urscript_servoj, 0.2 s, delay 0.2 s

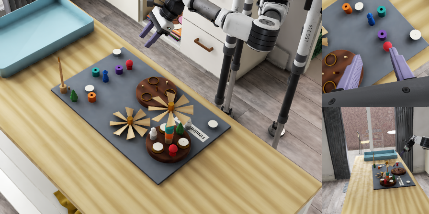R joints -9 109 85 131 112 73 -83, 514 -413 168, 42 -48 -77, -75 -66 1, 49. Torso joints 641. Base. Camera 1879 129 1400, -64 -22 -74, -36 93 3
servoj([-0.1495, 1.9000, 1.4757, 2.2857, 1.9555, 1.2715, -1.4445])
rq_move(142)
set_torso([0.641])
set_base([0.000, 0.000, 0.0000])

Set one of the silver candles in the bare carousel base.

servoj([0.0345, 1.8606, 1.5679, 2.1927, 2.1132, 1.2213, -1.4461])
